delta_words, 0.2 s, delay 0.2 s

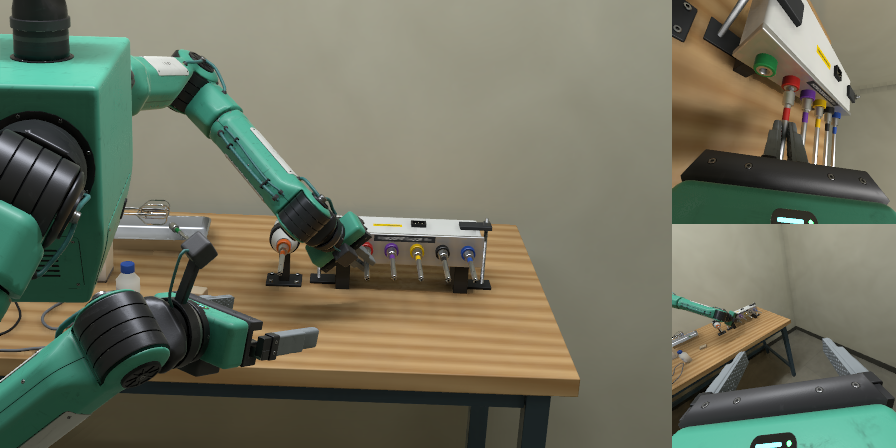R -59 511 1102, 59 25 77, 79 1 -61, 110. L 83 785 1972, 56 61 56, 74 -67 0, 9. Base. Camera 883, 1 34 94, 100 -4 0

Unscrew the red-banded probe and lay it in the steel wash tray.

R right 0 tipaway 0 L left 1 up 1 near 1 tipright 9 close 9 B500500500
